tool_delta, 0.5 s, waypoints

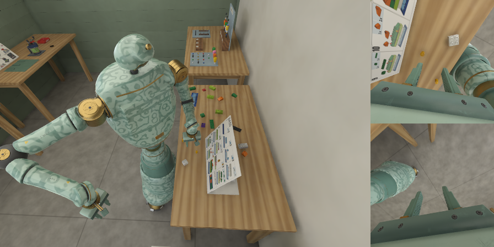R -410 864 240, 0 100 -1, -35 -1 -94, 50. L 12 973 679, -2 100 4, -99 -1 -13, 49. Base. Camera 1087, -2 74 67, 100 3 0

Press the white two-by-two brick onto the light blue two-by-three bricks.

R500500500 L561555531502504586500
